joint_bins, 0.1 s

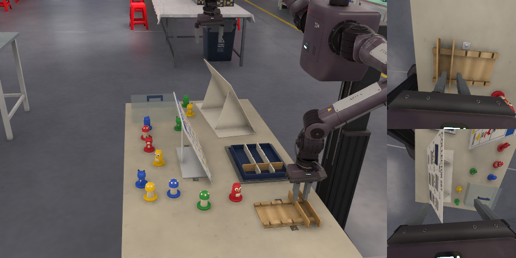R joints 147 43 -147 94 -76 37 -162, 496 -339 414, 0 0 -100, 95 31 0, 110. L joints 85 95 -125 112 -52 -14 16, 274 437 73, 0 0 -100, 100 5 0, 24. Torso joints 841. Base. Camera 755 1404 840, -10 -88 -46, -99 10 3

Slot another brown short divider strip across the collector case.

128 128 128 128 128 128 128 255 123 121 124 122 138 129 130 1 128 128 128 128
